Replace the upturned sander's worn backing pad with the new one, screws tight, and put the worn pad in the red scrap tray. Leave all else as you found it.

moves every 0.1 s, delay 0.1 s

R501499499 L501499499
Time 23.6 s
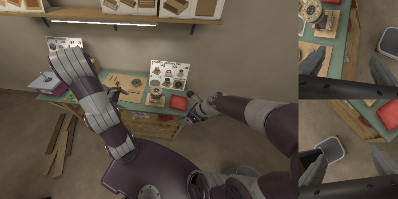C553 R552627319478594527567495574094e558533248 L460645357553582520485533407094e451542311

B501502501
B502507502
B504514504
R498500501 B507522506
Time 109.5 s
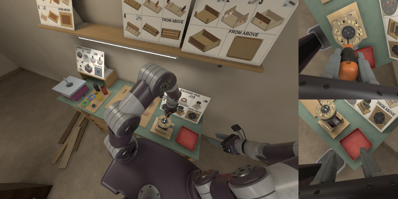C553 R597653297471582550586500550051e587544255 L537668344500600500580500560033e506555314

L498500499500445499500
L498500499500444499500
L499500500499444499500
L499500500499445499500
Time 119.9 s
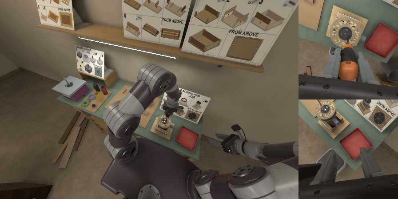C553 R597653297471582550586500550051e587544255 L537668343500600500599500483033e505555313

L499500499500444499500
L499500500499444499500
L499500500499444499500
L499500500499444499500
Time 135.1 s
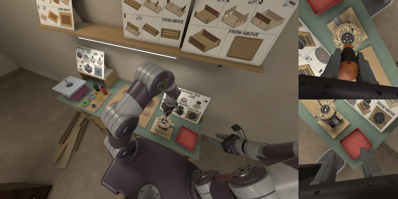C553 R597653297471582550586500550051e587544255 L535665344500600500403500474033e503553312

L496499500501560501500
L496499500500559501500
L496499500500560500500
L497499500500560500500
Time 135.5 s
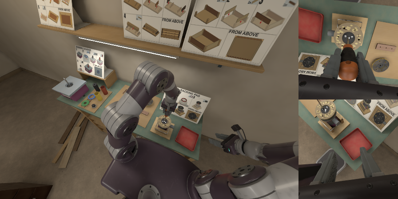C553 R597653297471582550586500550051e587544255 L534665344500600500418500557033e503553313

L497499500501560500500
L496499501501560501500
L496499500501560501500
L497499500500560500500
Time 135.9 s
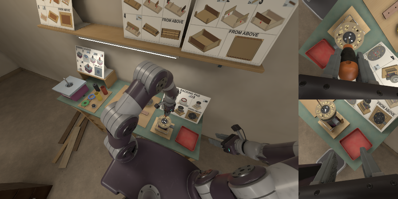C553 R597653297471582550586500550051e587544255 L533665345500600500491500600033e502553313

L497499500500560500500
L496499501501560500500
L496499501501560500500
L496499501501560500500
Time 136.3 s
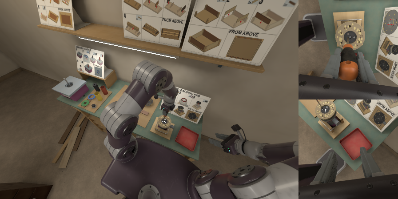C553 R597653297471582550586500550051e587544255 L532665345500600500570500571033e502553313

L496499500501560501500
L496499500501560501500
L497499500500558500500
L497499500500548500500
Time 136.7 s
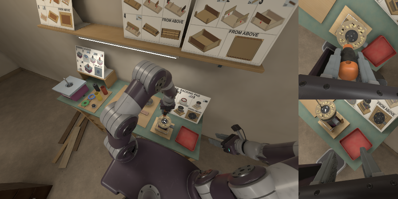C553 R597653297471582550586500550051e587544255 L531665346500600500600500492033e501553313

L498499500500535500500
L498499500500519500500
hold
hold
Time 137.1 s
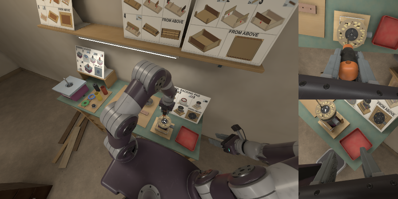C553 R597653297471582550586500550051e587544255 L530665346500600500587500451033e501553314

L499499499500500500500
hold
L499501499
L499504499
hold
L499502499
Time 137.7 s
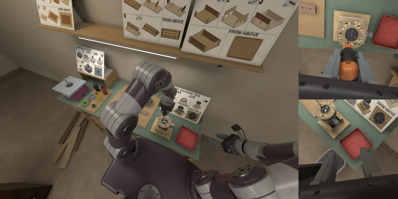C553 R597653297471582550586500550051e587544255 L530667346500600500587500451033e502554314

L499503499
L499505499500497500500
L499503499500478499500
L499501499500457499500
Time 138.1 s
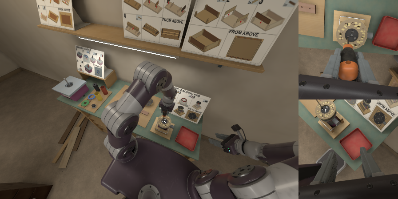C553 R597653297471582550586500550051e587544255 L530668346500600500590500456033e502555315

L498501499500446499500
L499501500500444499500
L499501500499443499500
L499500500499444499500
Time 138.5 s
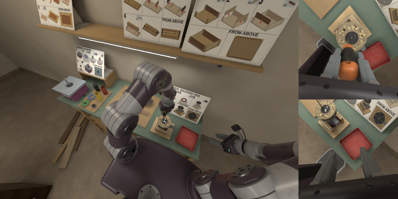C553 R597653297471582550586500550051e587544255 L530668346500600501595500530033e502555315

L498500499499444499500
L498500499500444499500
L498500499500444499500
L499500499499443500500
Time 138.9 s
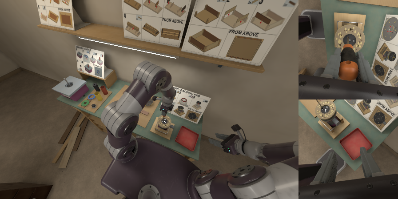C553 R597653297471582550586500550051e587544255 L530668346500600501544499590033e502554315

L499500499499444499500
L498500499499444499500
L498500499499444499500
L499500499499444499500
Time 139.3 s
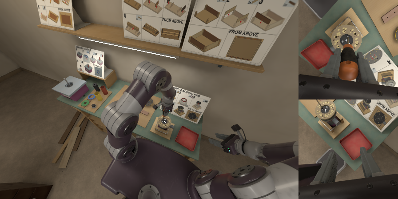C553 R597653297471582550586500550051e587544255 L530668346500600500464500593033e502554315

L499500498500444499500
L499500498500444499500
L499500499499444499500
L499500499499444499500
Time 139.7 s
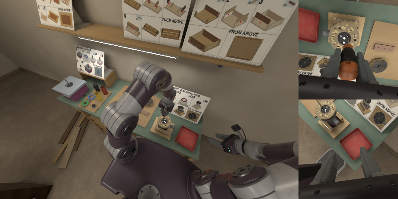C553 R597653297471582550586500550051e587544255 L530668346500600501408499539033e502554315

L499500499499444499500
L499500499500444499500
L499500499500444499500
L499500499500445499500
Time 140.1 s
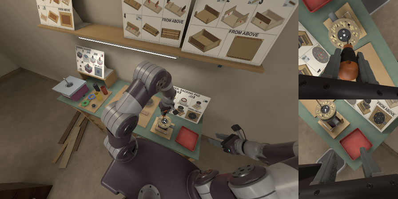C553 R597653297471582550586500550051e587544255 L530668346500600500409500459033e502554315

L499500499500445499500
L499500499500448499500
L499500499500467499500
L499500499500487500500
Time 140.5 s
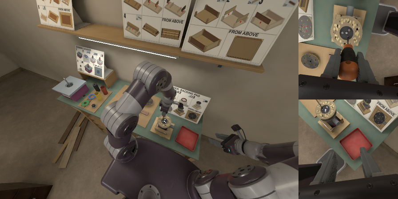C553 R597653297471582550586500550051e587544255 L530668346500600500462500408033e502554315

hold
hold
L498496499500509500500
L498493499500519500500
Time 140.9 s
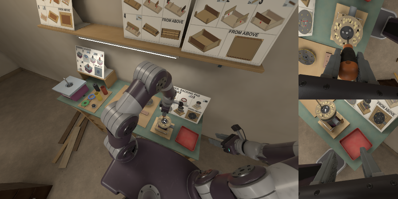C553 R597653297471582550586500550051e587544255 L530668346500600501465500406033e502554314

L499494499500535500500
L498497499500549500500
L498499499500555501500
L498499500500557501500
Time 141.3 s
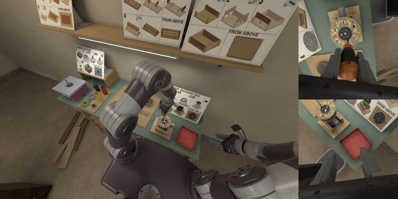C553 R597653297471582550586500550051e587544255 L530666346500600500421500439033e501553314

L499499500500557501500
L499499500500557500500
L498499500500557500500
L498499500500558500500
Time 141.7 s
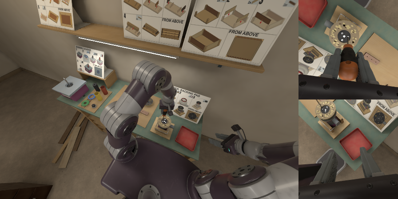C553 R597653297471582550586500550051e587544255 L530667346500600500402500517033e501553314

L499499500501558501500
L499499500501557501500
L499499499500557500500
L499499499500557500500
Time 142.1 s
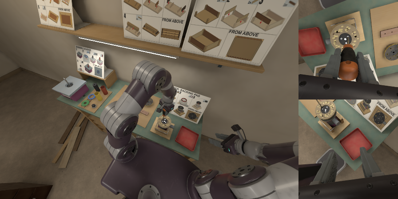C553 R597653297471582550586500550051e587544255 L530667346500600500447500585033e501554314

L499499500501557500500
L499499500501557500500
L499499499501558501500
L500499499500558501500
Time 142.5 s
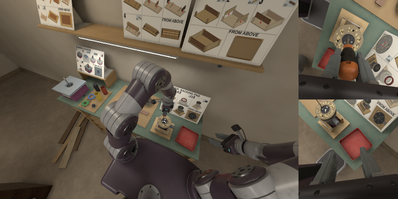C553 R597653297471582550586500550051e587544255 L530667346500600500527500596033e501554314

L500499499500557500500
L499499499500557500500
L499499499501557500500
L499498499501558500500
